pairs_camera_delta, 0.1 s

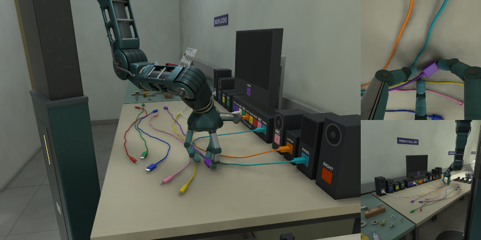R 72 111 773, 3 96 29, -59 25 -77, 38, tips 0 -18 153, 37 21 152, -18 10 152. Base. Camera 1210, -3 -95 -30

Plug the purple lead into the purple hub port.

position x=+0 y=+2 z=+1 rotation rx=+0.1 ry=+0.0 rz=+0.1 grip=-1 thumb thumb_x=+0 thumb_y=+0 thumb_z=+0 index index_x=-2 index_y=-1 index_z=+0 middle middle_x=+0 middle_y=+0 middle_z=+0 | base forward=+0 left=+0 turn_left=+0.0
